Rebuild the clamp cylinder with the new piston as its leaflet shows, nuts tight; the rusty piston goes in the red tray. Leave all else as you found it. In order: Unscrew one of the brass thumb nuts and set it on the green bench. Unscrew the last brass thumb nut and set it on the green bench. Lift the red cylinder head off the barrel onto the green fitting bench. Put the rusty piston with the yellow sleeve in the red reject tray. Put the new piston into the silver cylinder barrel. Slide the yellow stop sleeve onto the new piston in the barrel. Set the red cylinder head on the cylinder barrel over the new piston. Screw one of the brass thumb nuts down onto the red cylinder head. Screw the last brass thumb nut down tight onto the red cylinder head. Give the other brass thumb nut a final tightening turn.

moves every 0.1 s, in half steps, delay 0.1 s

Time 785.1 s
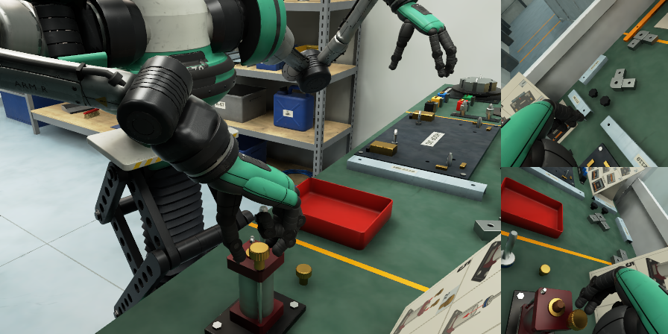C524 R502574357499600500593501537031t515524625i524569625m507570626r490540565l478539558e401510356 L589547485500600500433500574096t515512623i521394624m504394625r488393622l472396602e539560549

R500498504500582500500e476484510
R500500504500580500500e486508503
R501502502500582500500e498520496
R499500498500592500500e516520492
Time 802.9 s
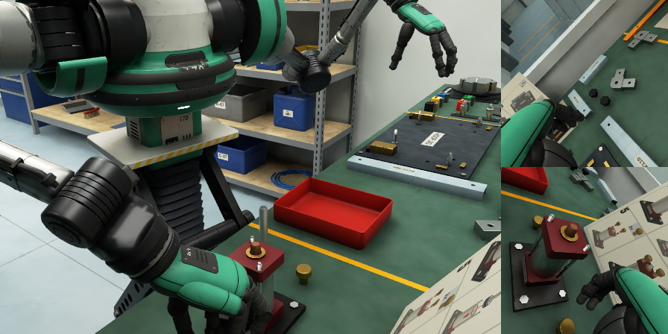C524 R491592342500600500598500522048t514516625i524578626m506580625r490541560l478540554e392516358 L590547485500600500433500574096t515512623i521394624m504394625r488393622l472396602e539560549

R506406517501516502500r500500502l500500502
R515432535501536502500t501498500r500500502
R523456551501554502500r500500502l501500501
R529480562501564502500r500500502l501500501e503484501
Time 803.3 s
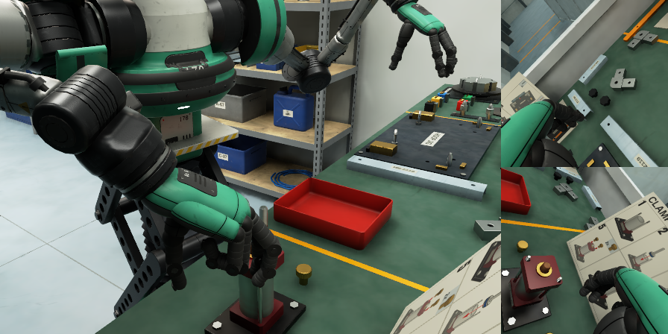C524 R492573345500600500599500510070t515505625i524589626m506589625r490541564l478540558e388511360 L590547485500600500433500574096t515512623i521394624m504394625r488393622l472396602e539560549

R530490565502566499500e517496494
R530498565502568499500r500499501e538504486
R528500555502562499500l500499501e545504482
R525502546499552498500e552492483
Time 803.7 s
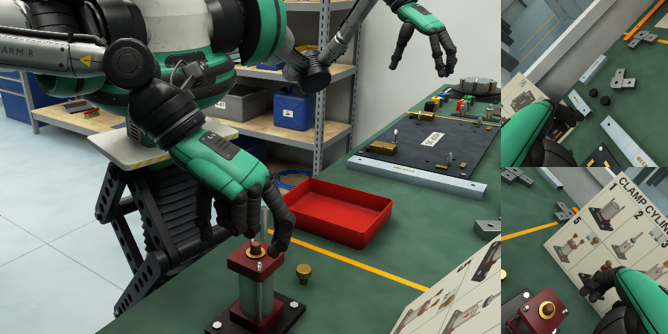C524 R498571358499600500594501466070t515504625i524589626m506589625r490541566l479540559e391509359 L590547485500600500433500574096t515512623i521394624m504394625r488393622l472396602e539560549

R515504530499534498500
R507504514
R501502502
hold
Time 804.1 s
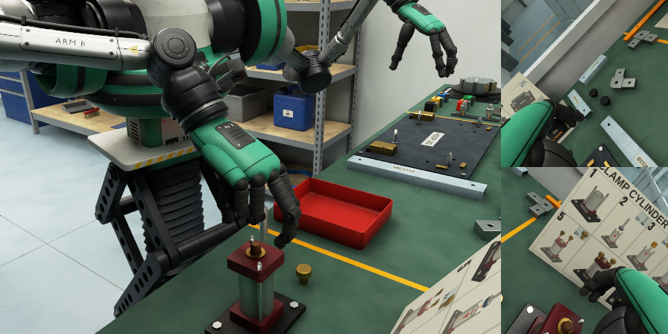C524 R501571364500600500582499443070t515504625i524589626m506589625r490540566l478539560e398508357 L590547485500600500433500574096t515512623i521394624m504394625r488393622l472396602e539560549

hold
hold
hold
R500508500
R500518500
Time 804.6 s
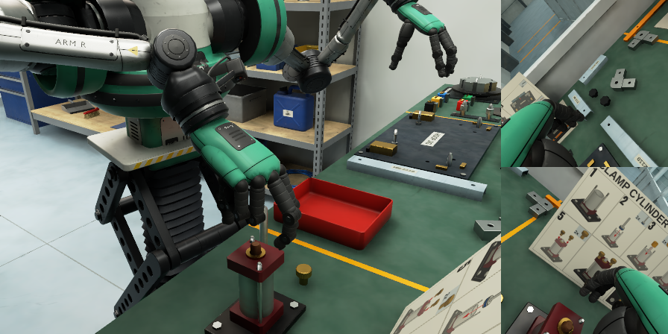C524 R501571364500600500582500443070t515504625i524589626m506589625r490540566l478539560e398508357 L590547485500600500433500574096t515512623i521394624m504394625r488393622l472396602e539560549

R500532500501500502500
R502540499
R502542499
R501536502
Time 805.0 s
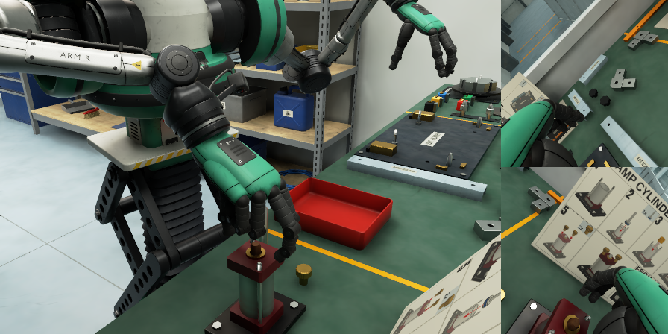C524 R501577364499600500582501443070t515504625i524589626m506589625r490540566l478539560e400510356 L590547485500600500433500574096t515512623i521394624m504394625r488393622l472396602e539560549

R501526502
R500516500
hold
hold
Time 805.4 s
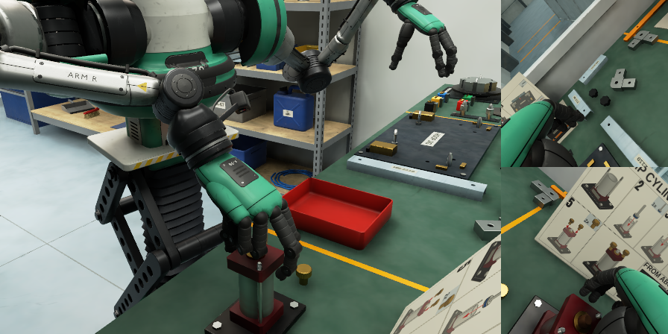C524 R502583364500600500582501443070t515504625i524589626m506589625r490540566l478539560e401512355 L590547485500600500433500574096t515512623i521394624m504394625r488393622l472396602e539560549

hold
Rt500503500i500496500m500495500
hold
Rt500503500i500496500m500495500
Rt500503500i500496500m500495500
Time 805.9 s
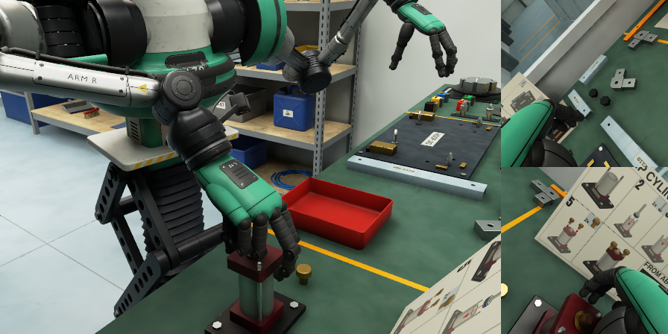C524 R502583364500600500582500443065t515506625i524586626m506586625r490540566l478539560e401512355 L590547485500600500433500574096t515512623i521394624m504394625r488393622l472396602e539560549

Rt500503500i500496500m500495500
Rt500503500i500496500m500495500
Rt500503500i500495500m500495500
Rt500504500i500495500m500495500
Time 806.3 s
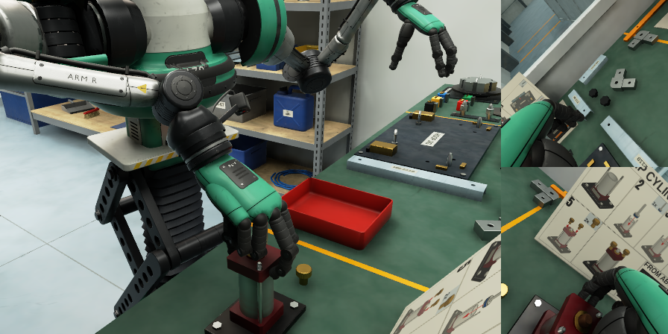C524 R502583364500600500582500443056t515510625i524582626m506580625r490540566l478539560e401512355 L590547485500600500433500574096t515512623i521394624m504394625r488393622l472396602e539560549

Rt499499500i500495500m500500499
Rt500502500i499498500m500498500
Rt500512499i499495499m500494499r500500498l500501498
Rt501521498i499492499m500490498r500500497l501500497
R498498501t501523497i499490498m500489497r500500497l501501497
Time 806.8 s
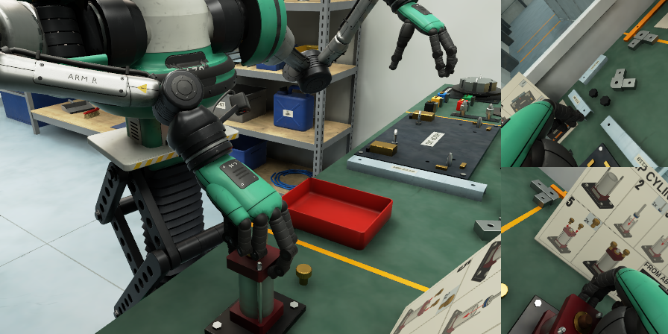C524 R502583364500600500582500443052t515511625i524578626m506578625r490540565l478539559e401512355 L590547485500600500433500574096t515512623i521394624m504394625r488393622l472396602e539560549

R498494501t501524496i499488498m500488497r500500497l501501497
R500484500m500487497r500500497
R500470500r500500497l500500498
R500452500r500500497l500500498e491480504
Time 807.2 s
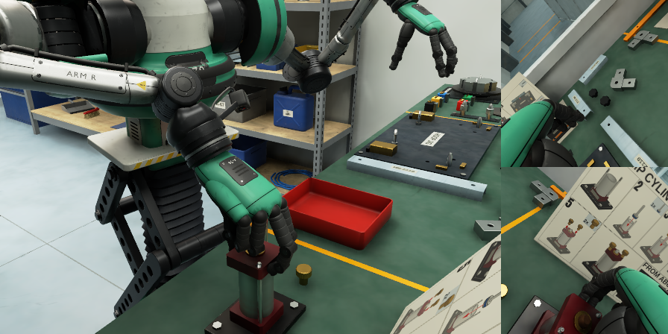C524 R502581364499600500582501443050t515512625i524577625m507577625r490540561l479540555e401512355 L590547485500600500433500574096t515512623i521394624m504394625r488393622l472396602e539560549

R500428500e490474507
R494416510500494500500r500501497l500501498e480474510
R481418525500482500500e462478514
R466446544500466500500
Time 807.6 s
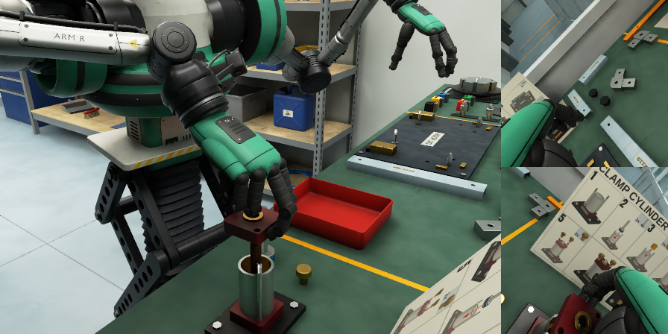C524 R501567365500600500584500445050t515512625i524577625m507577625r490541558l478541553e398508357 L590547485500600500433500574096t515512623i521394624m504394625r488393622l472396602e539560549

R450490561500446500500t502523496r500501499l500501499
R447544564500432500500
R455588554500424500500
R465618542501420502500r499501499
